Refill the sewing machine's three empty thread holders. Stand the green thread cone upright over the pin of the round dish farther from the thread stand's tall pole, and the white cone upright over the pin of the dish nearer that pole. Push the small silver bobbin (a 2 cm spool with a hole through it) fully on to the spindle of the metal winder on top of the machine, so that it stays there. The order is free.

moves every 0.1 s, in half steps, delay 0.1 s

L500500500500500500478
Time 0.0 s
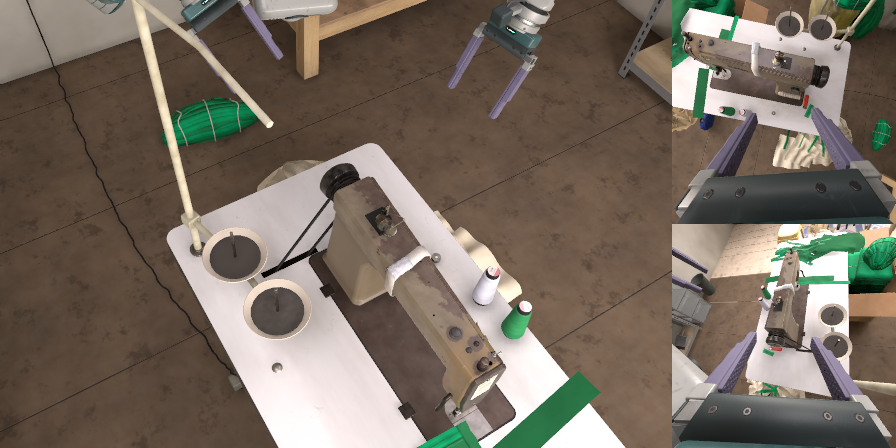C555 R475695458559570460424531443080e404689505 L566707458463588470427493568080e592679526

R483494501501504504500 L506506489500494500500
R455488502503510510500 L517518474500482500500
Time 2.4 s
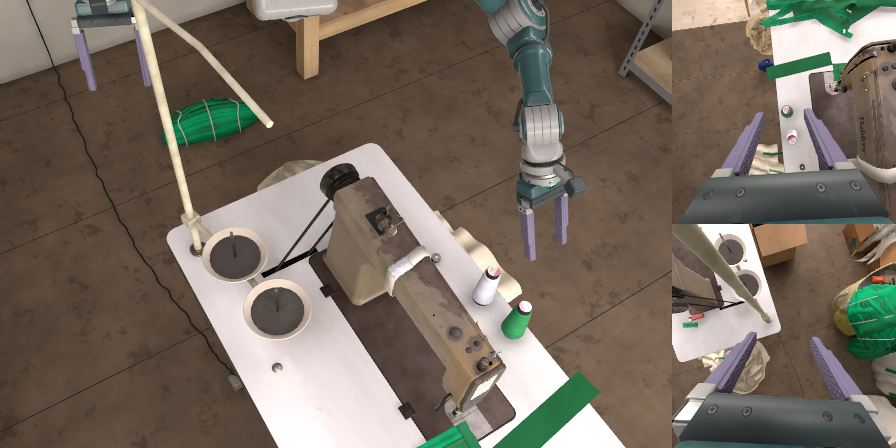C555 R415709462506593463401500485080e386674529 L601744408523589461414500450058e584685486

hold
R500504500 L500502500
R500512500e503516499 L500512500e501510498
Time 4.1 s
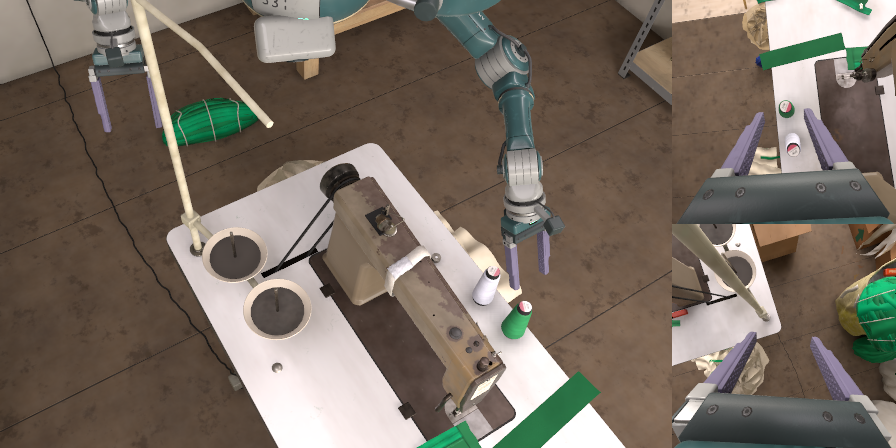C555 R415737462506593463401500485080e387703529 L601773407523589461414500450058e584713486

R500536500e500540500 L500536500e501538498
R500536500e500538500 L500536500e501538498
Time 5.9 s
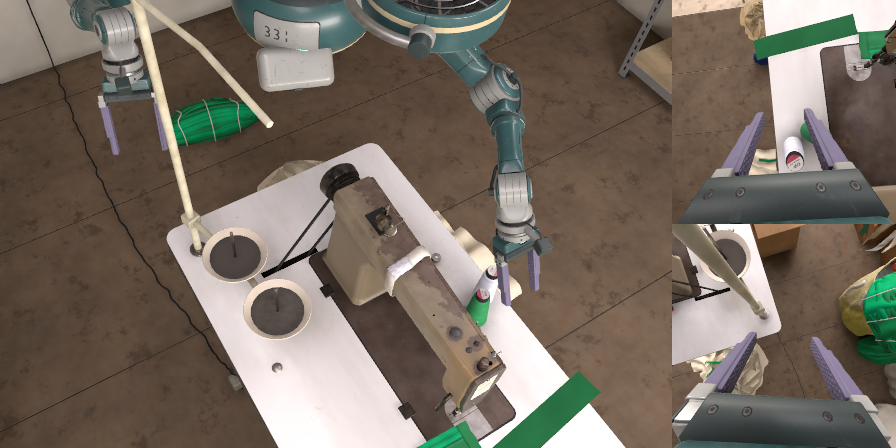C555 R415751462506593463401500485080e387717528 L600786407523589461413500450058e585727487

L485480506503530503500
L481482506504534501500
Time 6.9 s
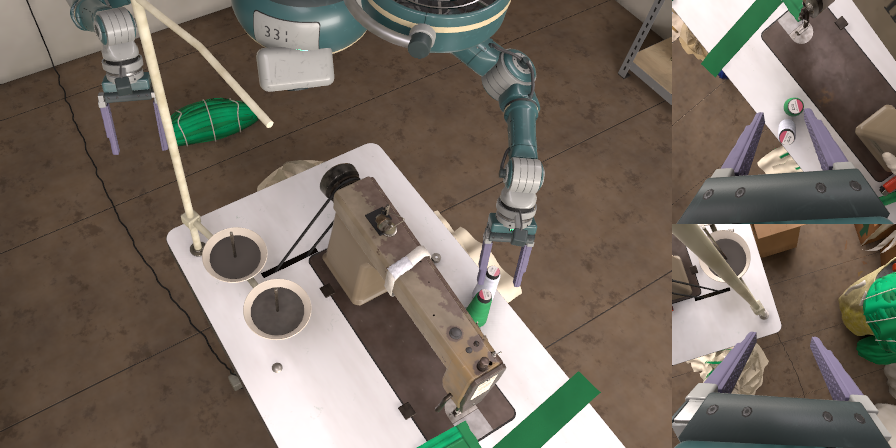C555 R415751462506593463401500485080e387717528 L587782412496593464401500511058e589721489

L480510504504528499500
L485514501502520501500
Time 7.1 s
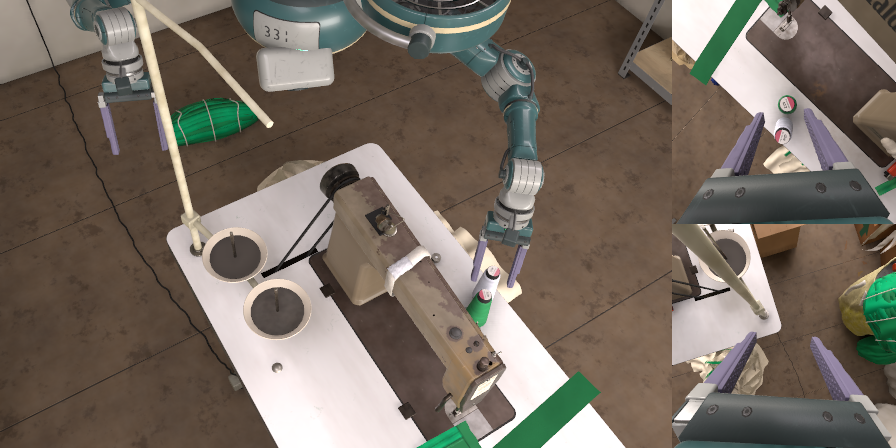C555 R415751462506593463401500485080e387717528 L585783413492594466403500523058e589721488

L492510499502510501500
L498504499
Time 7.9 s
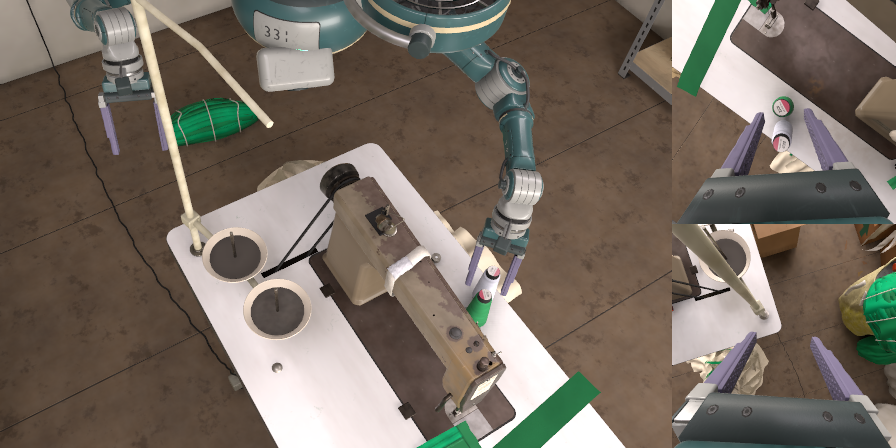C555 R415751462506593463401500485080e387717528 L584789411490594467405500530058e584725484

L496540486
L498532489
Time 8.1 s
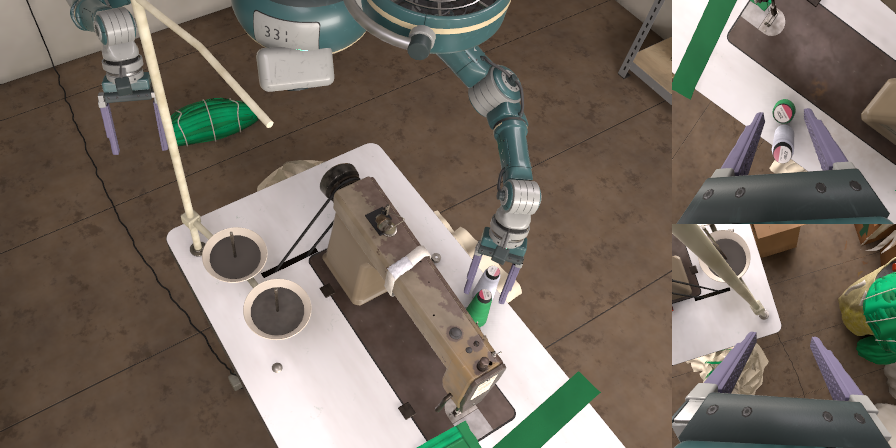C555 R415751462506593463401500485080e387717528 L584794409490594467405500530058e582727482

L498516493
hold
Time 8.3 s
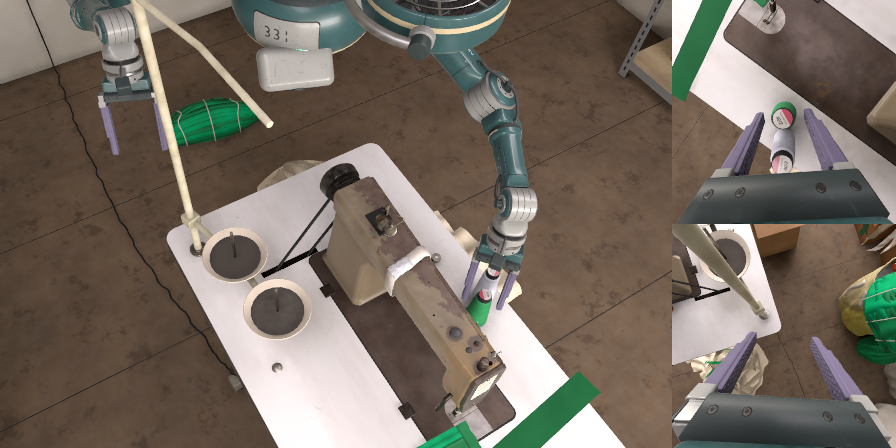C555 R415751462506593463401500485080e387717528 L584797408490594467405500530052e580728481

hold
L502500501
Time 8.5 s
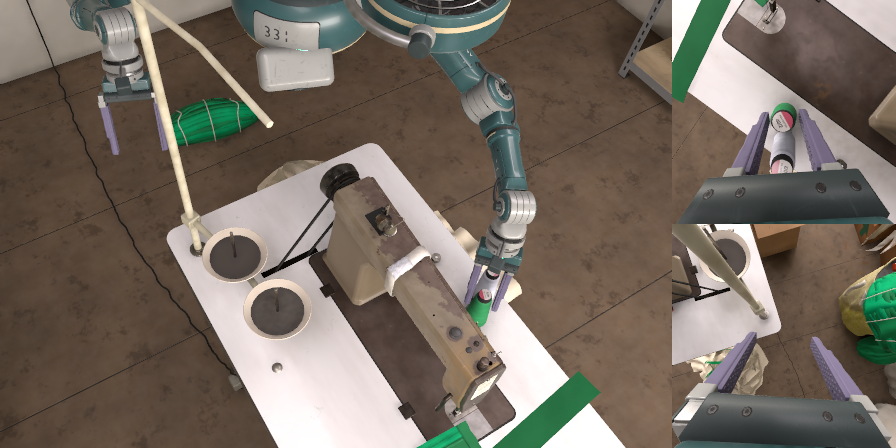C555 R415751462506593463401500485080e387717528 L583797408490594467405500530034e580728481

hold
hold
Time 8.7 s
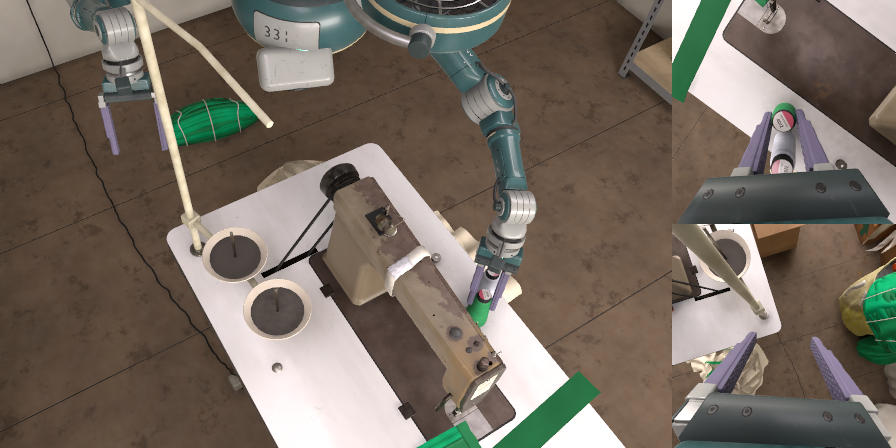C555 R415751462506593463401500485080e387717528 L584797408490594467405500530033e580728481

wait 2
L498468499
L496434499
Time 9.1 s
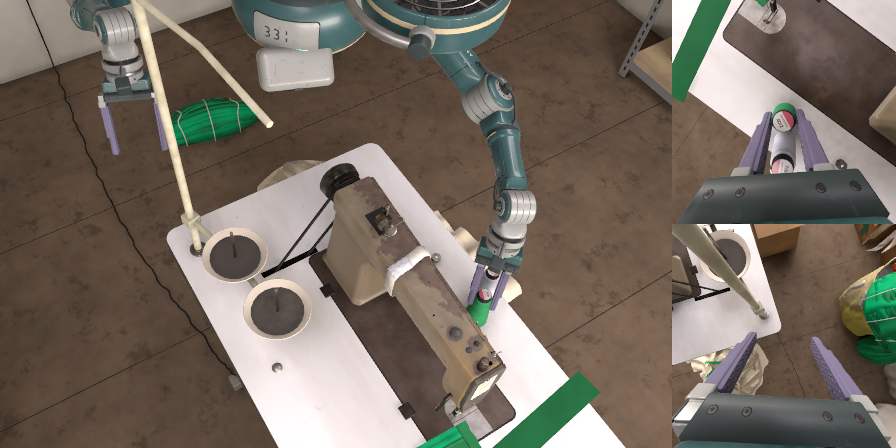C555 R415751462506593463401500485080e387717528 L583797408490594467405500530033e581727482

L492408497500502500500
L487396495501504503500e521468501
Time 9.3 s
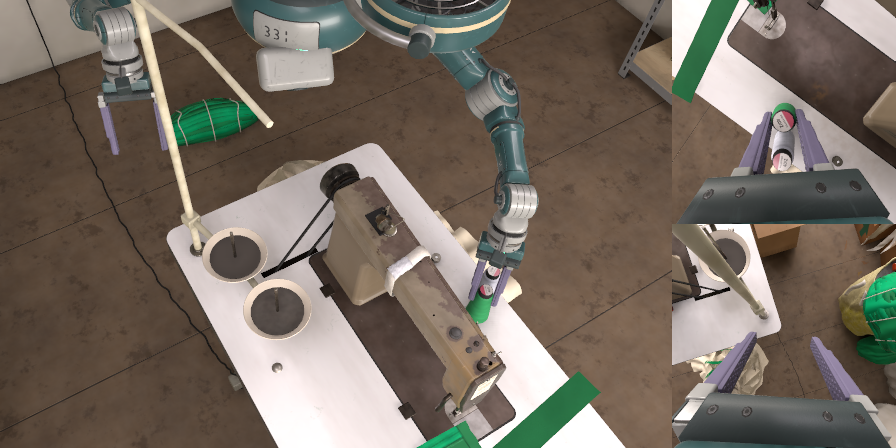C555 R415751462506593463401500485080e387717528 L583788408491594467405501530033e584724483

L483388494
L481388494
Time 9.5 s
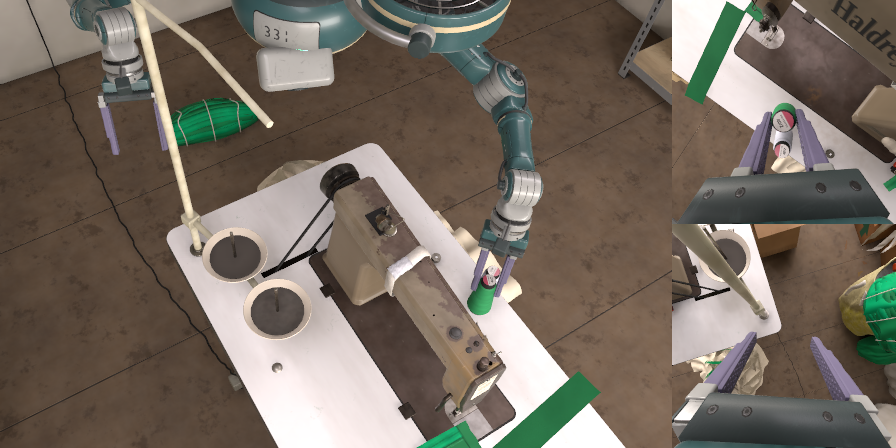C555 R415751462506593463401500485080e387717528 L582777407489594467405500531033e586720482

L481388494500504500500
L479392493
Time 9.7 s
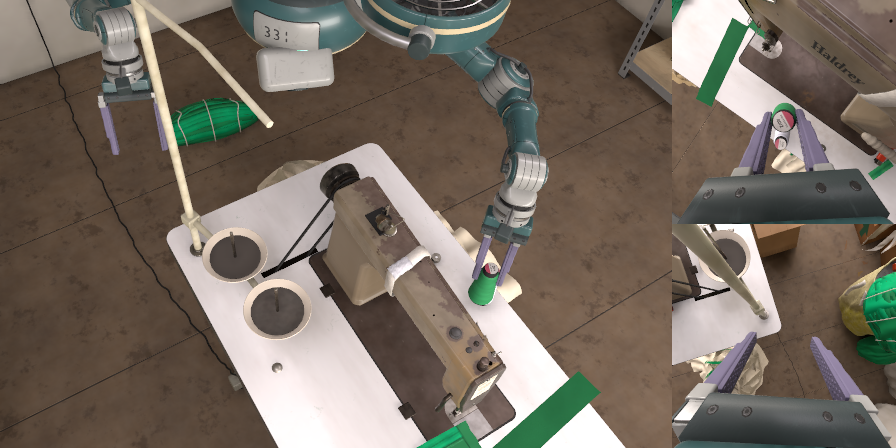C555 R415751462506593463401500485080e387717528 L579765407489594467405500532033e587716481

L473394493499504502500
L463396491
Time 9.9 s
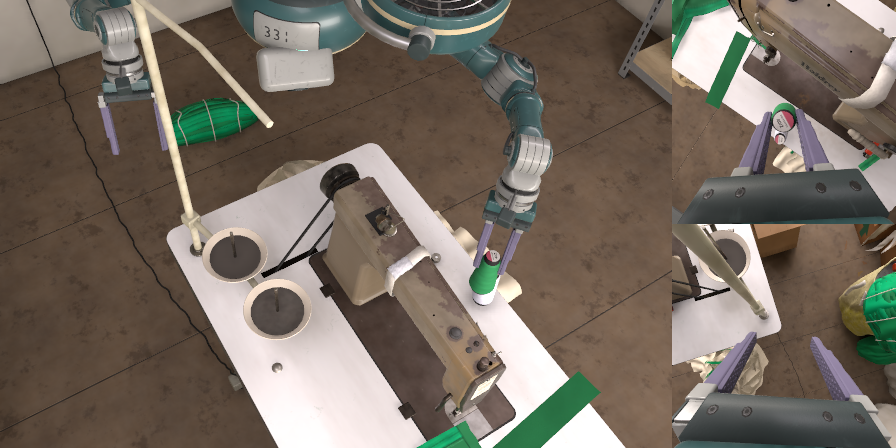C555 R415751462506593463401500485080e387717528 L577754406489594467406500533033e587713478

L451404490500504500500
L437412487
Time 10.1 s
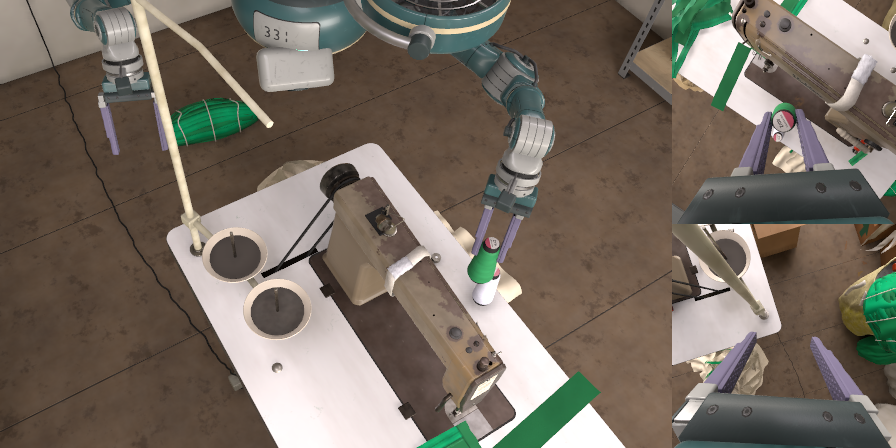C555 R415751462506593463401500485080e387717528 L573743405488594467406500534033e584710474

L420428485499502502500e467468455
L408446483499504502500e469464462
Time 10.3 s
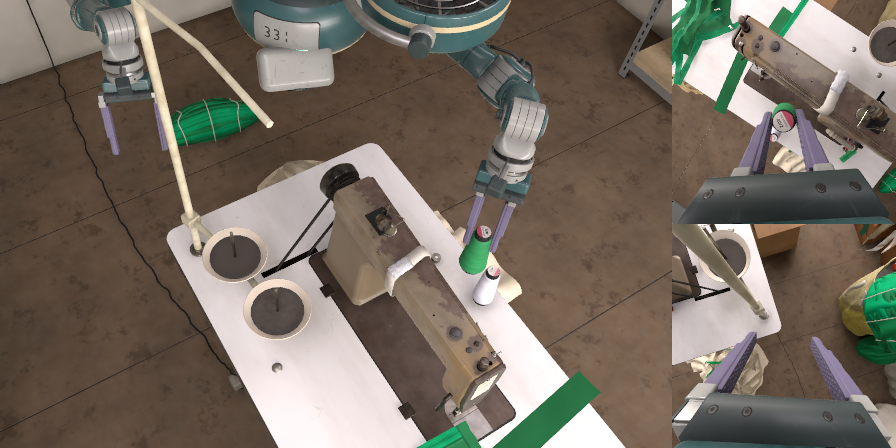C555 R415751462506593463401500485080e387717528 L565734404488594467406500535033e580707469

L401466485e469466466
L393480485499504502500e463474466
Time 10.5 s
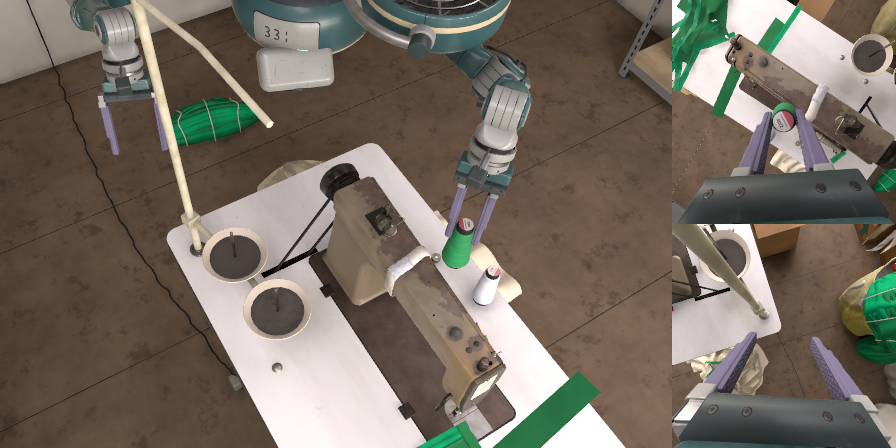C555 R415751462506593463401500485080e387717528 L556729403488594468407500536033e577703465

L389490483e457478466
L389498483499504502500
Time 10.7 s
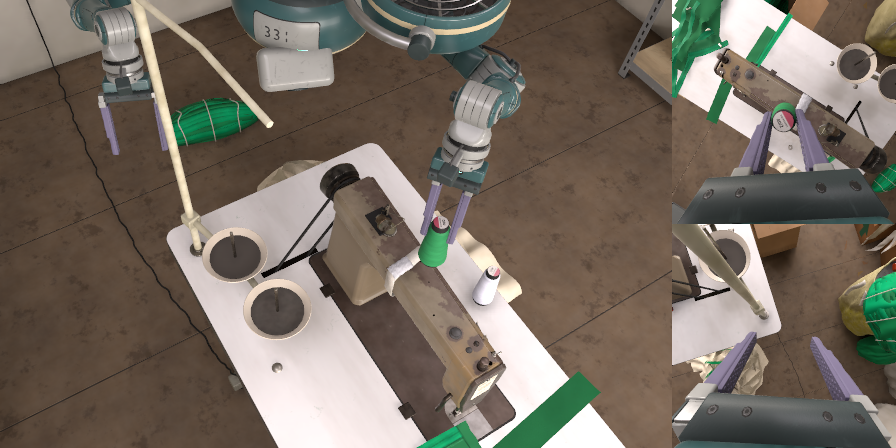C555 R415751462506593463401500485080e387717528 L544727401487594468407500537033e572700461

L391504484
L391508484500504500500
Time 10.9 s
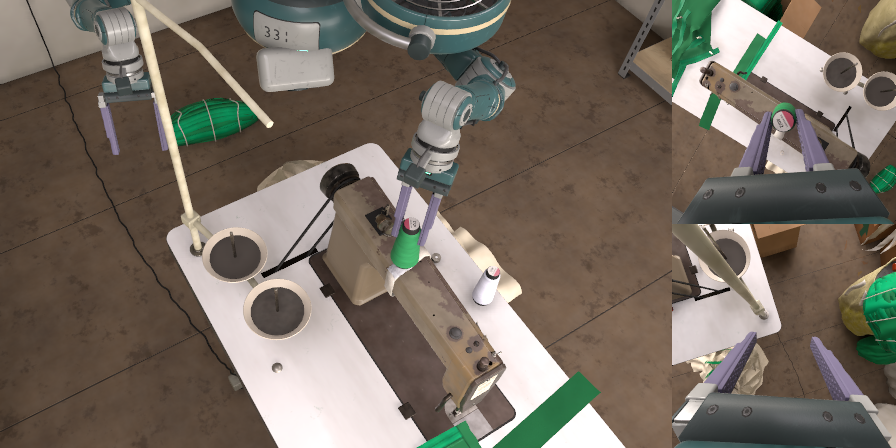C555 R415751462506593463401500485080e387717528 L532727400487594468408500538033e565700457

L389512483
L394516483499504502500
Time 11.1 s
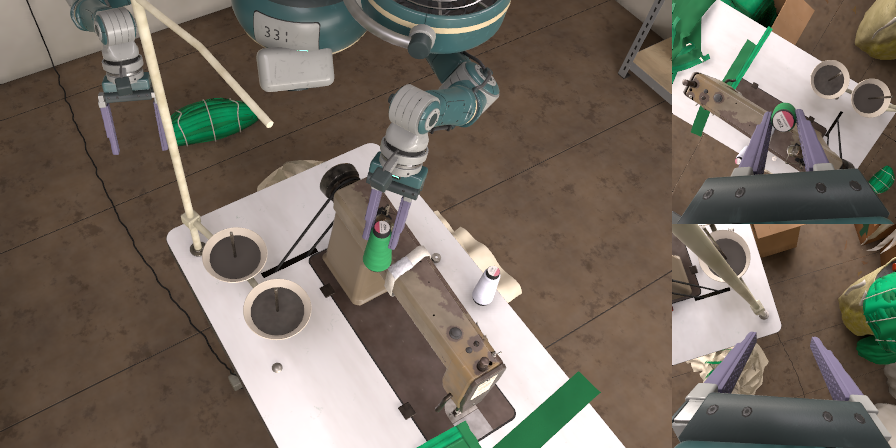C555 R415751462506593463401500485080e387717528 L520728398487594469408500540033e556699454

L394520483
L394524483497502501500
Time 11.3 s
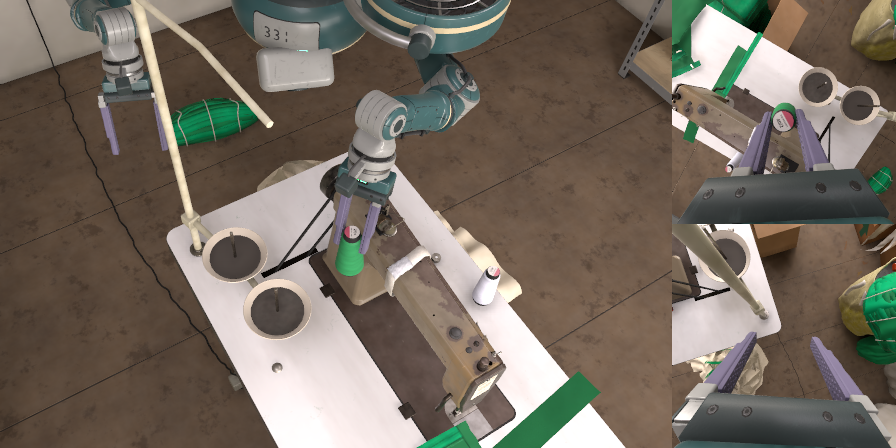C555 R415751462506593463401500485080e387717528 L509730397486594469409500541033e548699452

L396526483497504501500
L403528486
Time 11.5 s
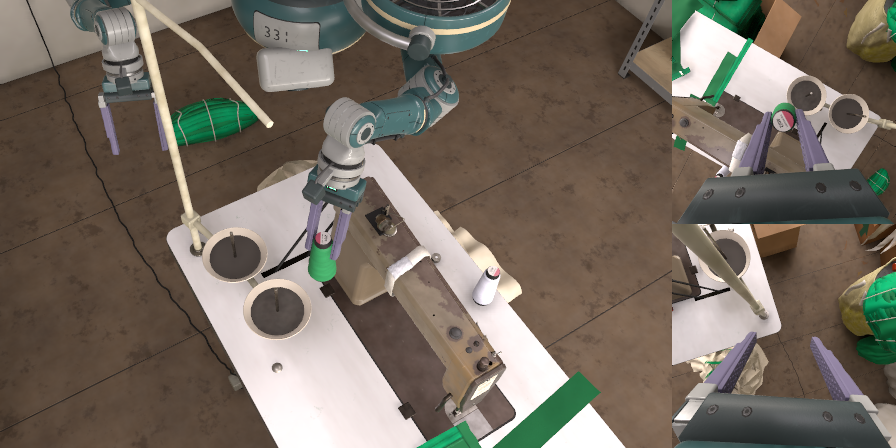C555 R415751462506593463401500485080e387717528 L498733395486594469409500541033e538698452

L424530487
L450526491
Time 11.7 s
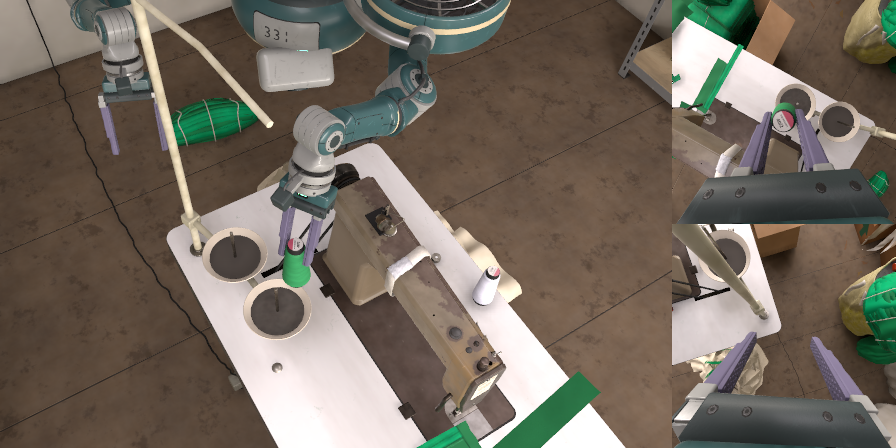C555 R415751462506593463401500485080e387717528 L487736394485594469409500542033e530697452

L477516494
L494506498500502500500
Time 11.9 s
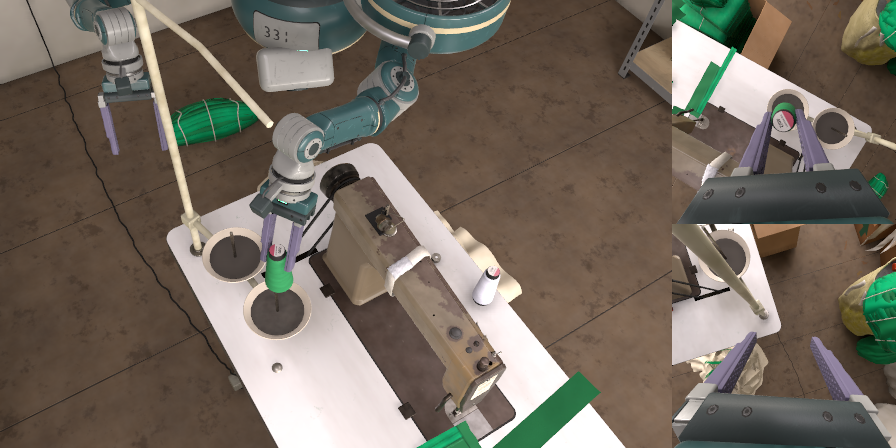C555 R415751462506593463401500485080e387717528 L483739393485594468409500542033e527697453

hold
hold
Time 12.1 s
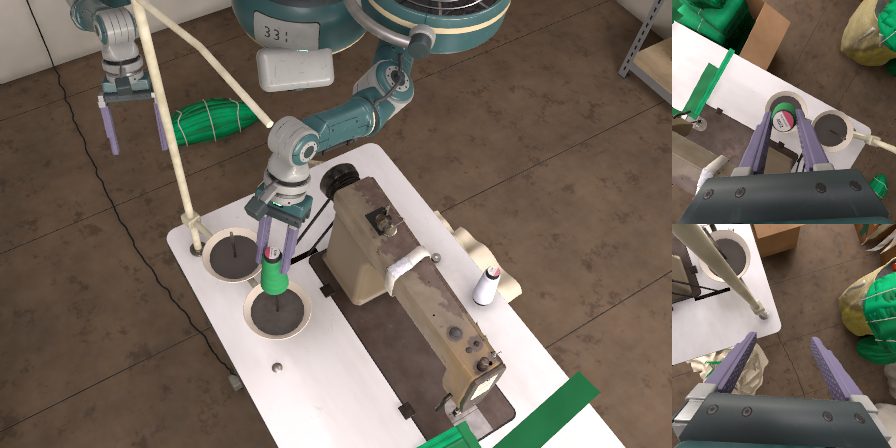C555 R415751462506593463401500485080e387717528 L483739393485594469410500543033e527697453

L500514500499500502500
L500530500497500501500
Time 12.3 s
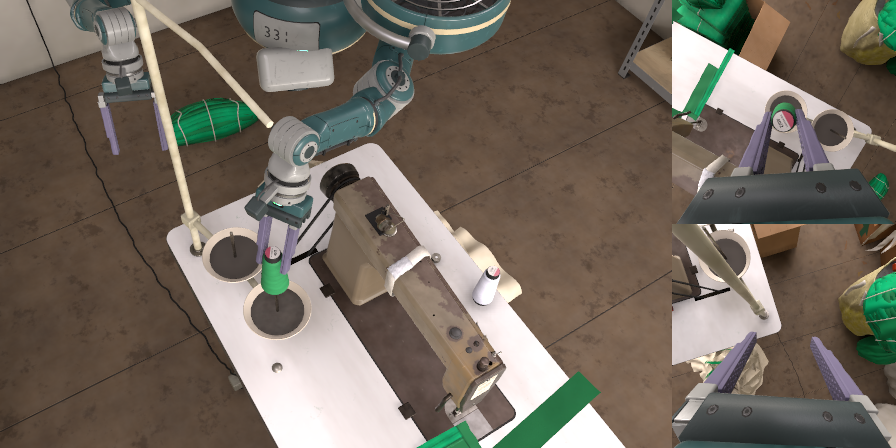C555 R415751462506593463401500485080e387717528 L483739393485594469410500543033e527698453

L500542500
L500546500
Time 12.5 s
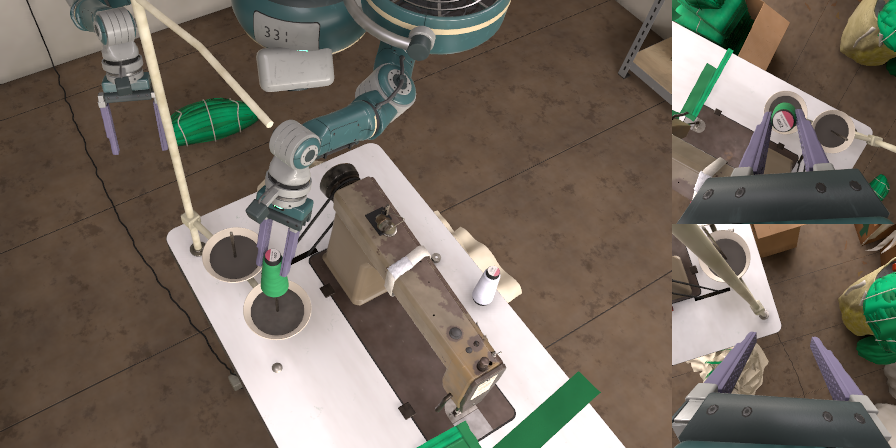C555 R415751462506593463401500485080e387717528 L483743393485593468410500543033e529701453

L500558500
L500568500
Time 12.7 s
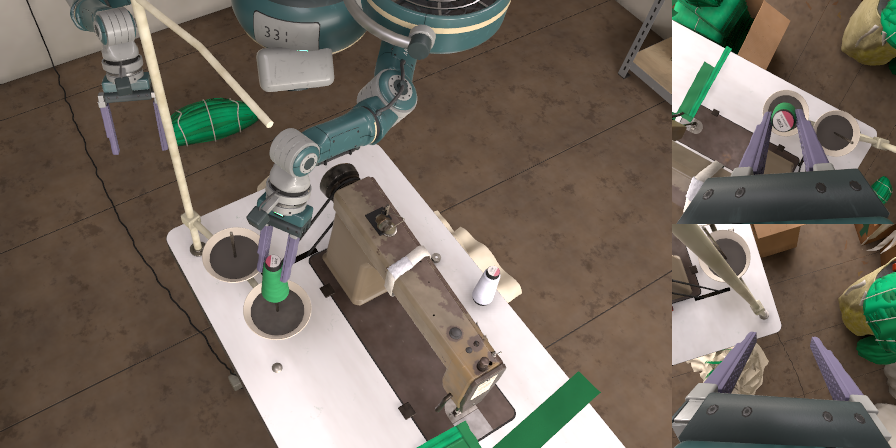C555 R415751462506593463401500485080e387717528 L483749393485593468410500543033e529704453

L500566500
L500554500
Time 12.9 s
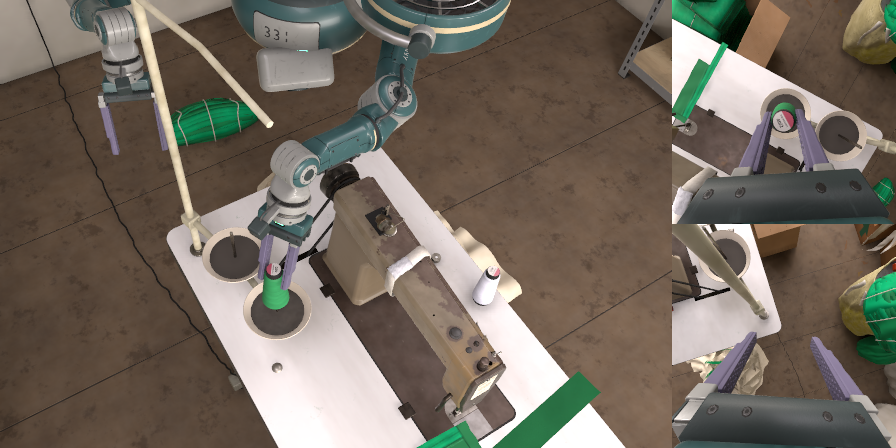C555 R415751462506593463401500485080e387717528 L483757393485593468410500543033e529708454

L500538500
L500524500500500500525
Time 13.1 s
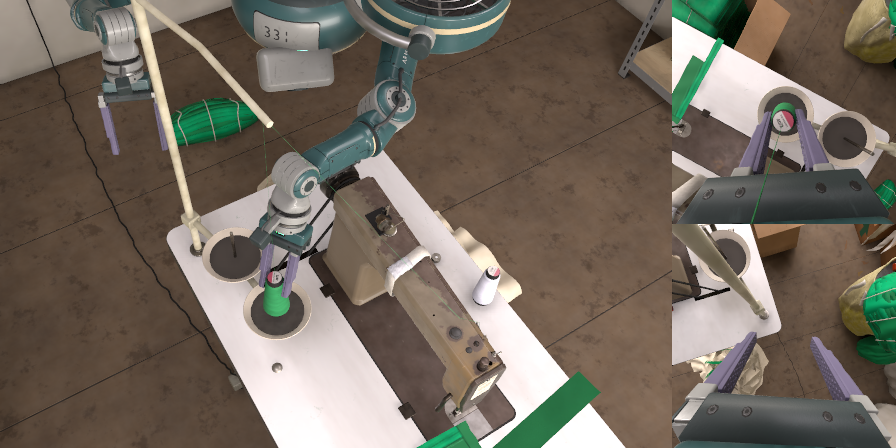C555 R415751462506593463401500485080e387717528 L483762393485593468410500543033e529710454

hold
L500502500
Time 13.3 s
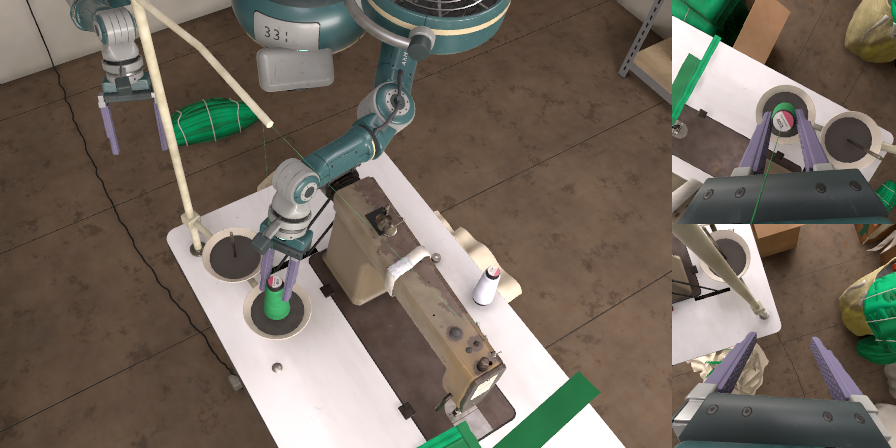C555 R415751462506593463401500485080e387717528 L483764393485593468410500543033e529710454

hold
hold
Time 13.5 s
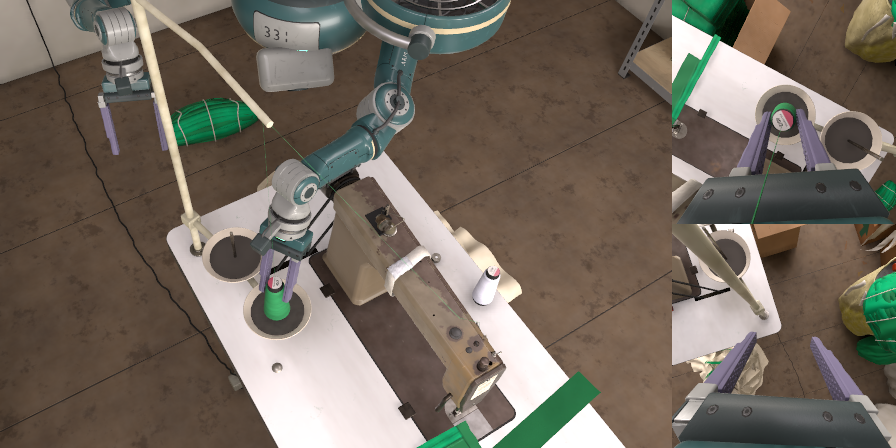C555 R415751462506593463401500485080e387717528 L483764393485593468410500543044e529711454

hold
L500500500
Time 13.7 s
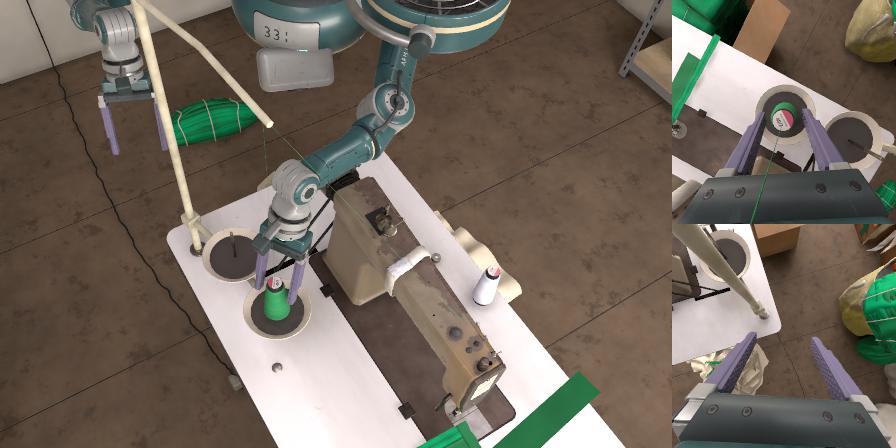C555 R415751462506593463401500485080e387717528 L483764393485593468410500543058e529711454

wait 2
R500496500 L500496500
R500482500e500482500 L500482500e499486502
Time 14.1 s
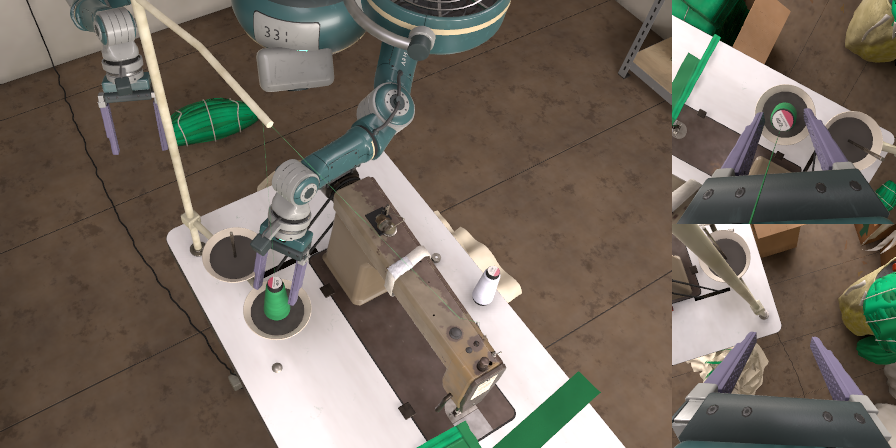C555 R415751462506593463401500485080e387717528 L483764393485593468410500543058e529710454

R500464500e500464500 L500464500e497468501
R500452500e500454500 L500452500e500456500
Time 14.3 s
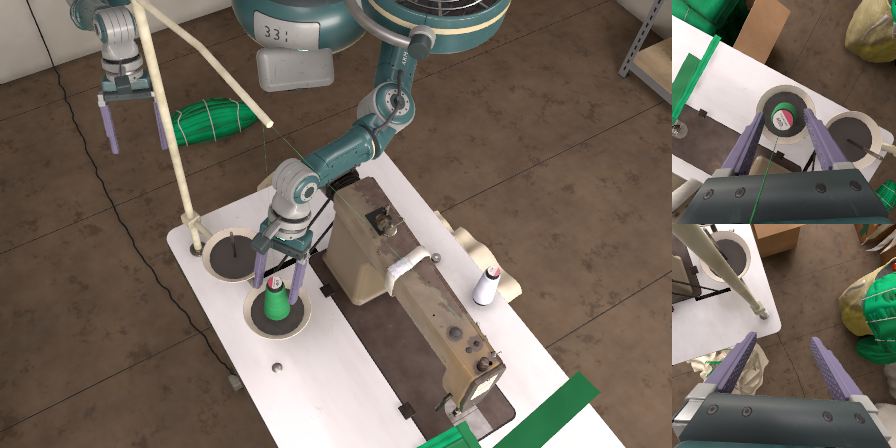C555 R415748462506593463401500485080e387713528 L483761393485593468410500543058e529707454

R500452500e499456497 L500452500e500456500
R500454500e499458497 L500454500e500458500
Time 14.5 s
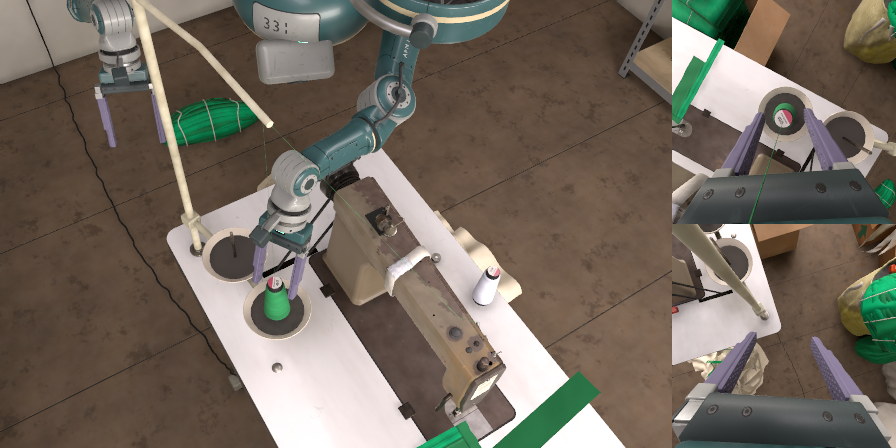C555 R415743462506593463401500485080e387708528 L483756393485593468410500543058e529702454

R500464500e499462502 L500464500e500462500
R500482500e501472504 L500482500e499474502
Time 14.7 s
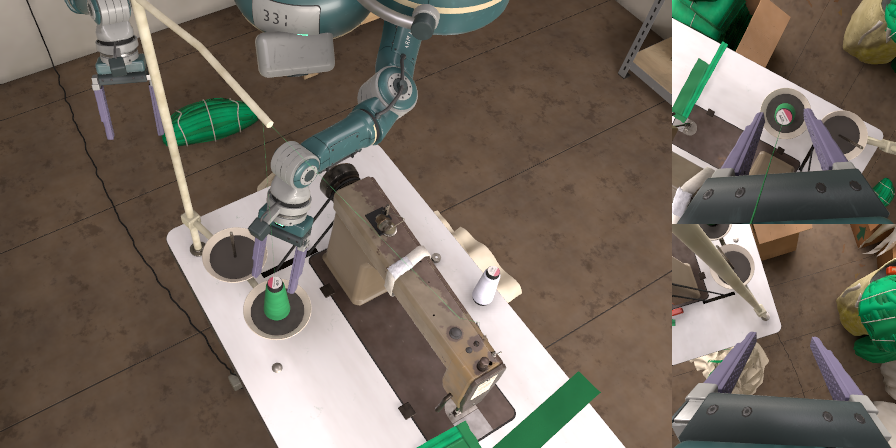C555 R415738462506593463401500485080e387704528 L483751393485593468410500543058e529698454

hold
hold
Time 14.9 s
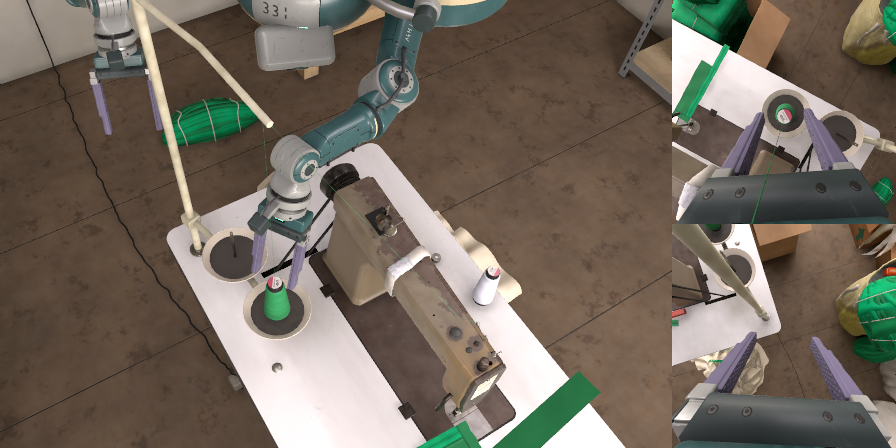C555 R415736462506593463401500485080e387703529 L483750393485593468410500543058e529697454

hold
hold
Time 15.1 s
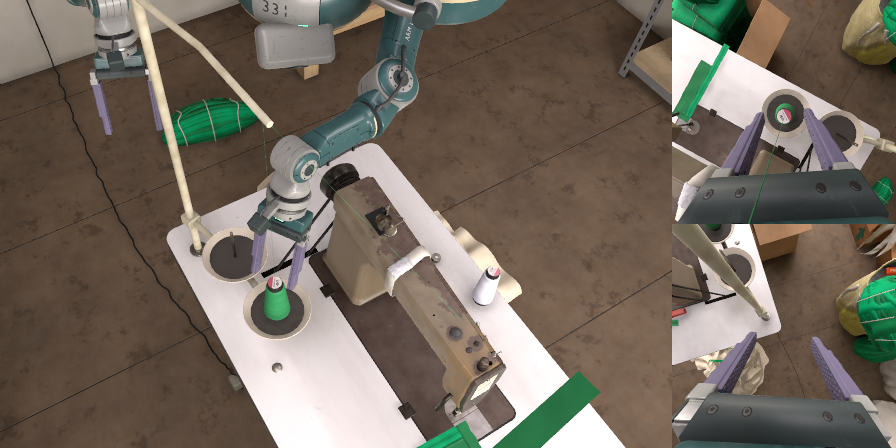C555 R415737462506593463401500485080e387703529 L483750393485593468410500543058e529697454

L511470512500498500500
L527440526500494500500
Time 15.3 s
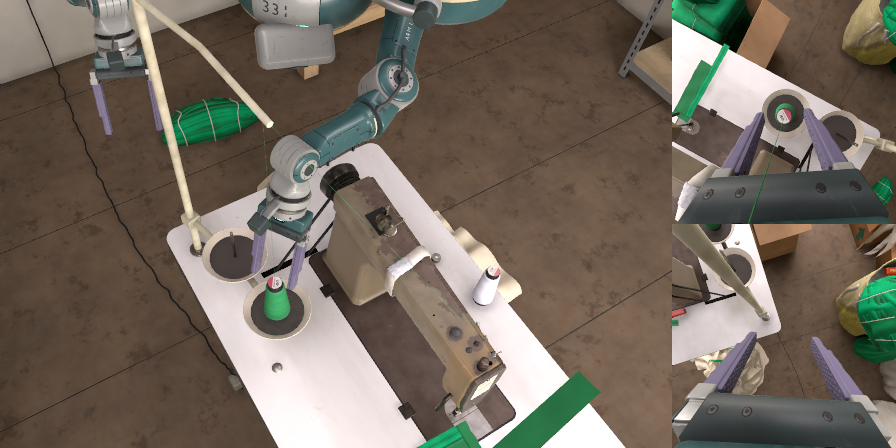C555 R415737462506593463401500485080e387703528 L483749393485593468410500543058e531697454

L553430537500486500500
L574440542502480501500
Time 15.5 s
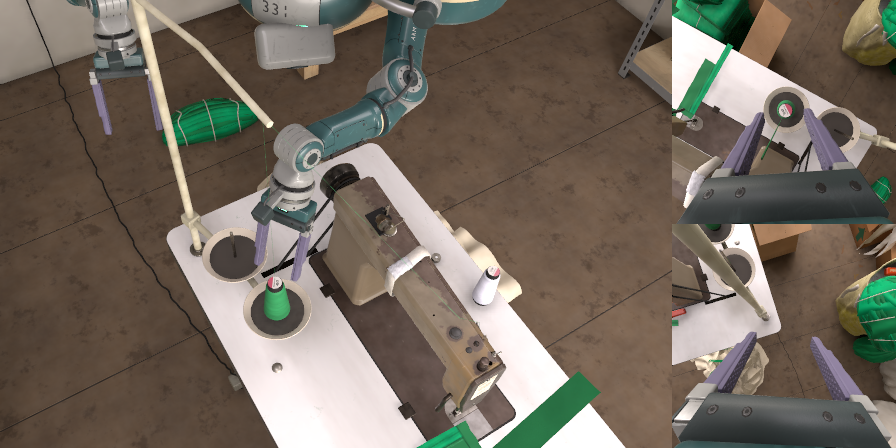C555 R415736462506593463401500485080e387703529 L487742397486593467408500540058e538696453

L593458544502476501500
L603478544503474499500
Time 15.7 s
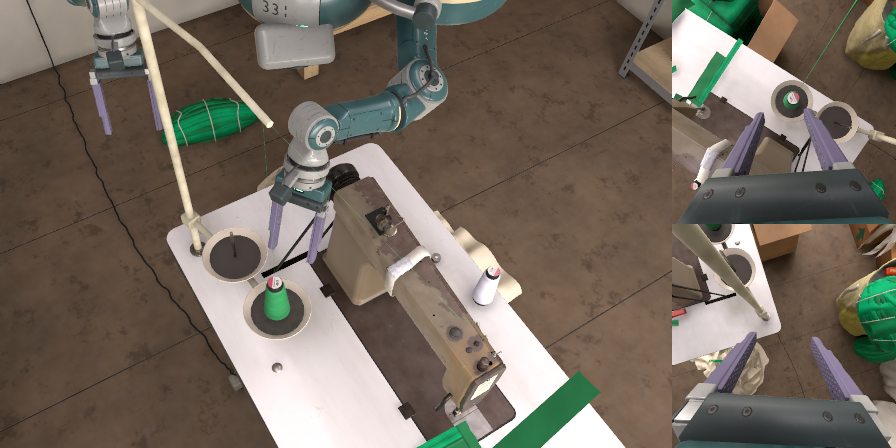C555 R415736462506593463401500485080e387703529 L496736401488593466405500533058e548697454

L608494541503474499500
L611502540503476499500
